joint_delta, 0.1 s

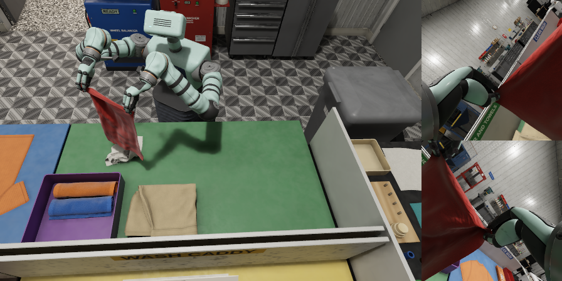R joints 111 43 -37 90 81 -108 70, 616 -54 1257, 53 1 -85, 80 32 50, 1, tips 14 34 103, 18 47 105, 4 48 104. L joints 102 50 -26 96 81 -119 81, 618 161 1256, 53 0 -85, -85 4 -53, 0, tips 14 -34 103, 18 -46 104, 3 -46 104. Torso joints 162. Base. Camera 1039 682 1953, -53 -24 -81, -47 88 5

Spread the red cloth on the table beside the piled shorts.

R484519508509501506488499t500505498i500494498m500499500 L501489493497489503505501t500494498i499505498m500500500 B500500500
